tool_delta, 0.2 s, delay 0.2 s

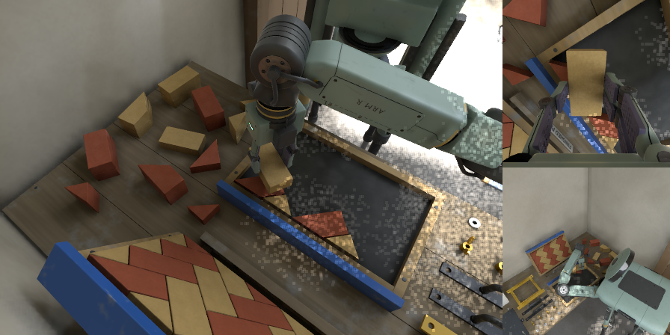R 34 493 333, -1 100 0, 92 1 40, 50. Base. Camera 1454, -1 84 54, 100 1 0

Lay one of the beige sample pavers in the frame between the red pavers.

R445540515500500529491 B500500500
